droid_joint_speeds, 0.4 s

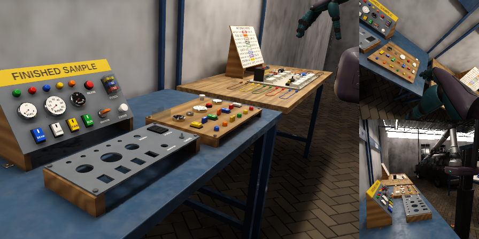R joints 88 18 24 113 41 42 -95, 316 -329 311, 0 0 -100, 100 0 0, 96, tips 15 -12 123, 21 106 124, 4 106 125, -13 107 122, -28 104 102. Torso joints 867. Base. Camera 43 669 335, 61 -72 -33, -76 -65 4

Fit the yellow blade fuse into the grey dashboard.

[0.02, -0.01, 0.00, 0.01, 0.01, 0.01, -0.02, 0.00, 0.000, 0.000, 0.000, 0.000, 0.000, 0.000, 0.000, 0.000, 0.000, 0.000, 0.000, 0.000, 0.000, 0.000, 0.000, 0.000, 0.135, -0.040, 0.250]
